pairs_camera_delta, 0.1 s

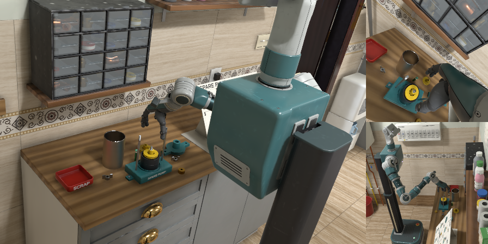R -106 28 1372, -15 87 48, -67 -44 60, 85, tips 15 -3 124, 24 97 126, 7 97 125, -10 40 66, -21 39 60. Base. Camera 1721, 15 -87 -47

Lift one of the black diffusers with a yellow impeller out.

position x=-4 y=+29 z=+16 rotation rx=+0.1 ry=-0.1 rz=+0.3 grip=-1 thumb thumb_x=+0 thumb_y=+0 thumb_z=+0 index index_x=+0 index_y=+0 index_z=+0 middle middle_x=+0 middle_y=+0 middle_z=+0 ring ring_x=+0 ring_y=+0 ring_z=+0 little little_x=+0 little_y=+0 little_z=+0 | base forward=+0 left=+0 turn_left=+0.0
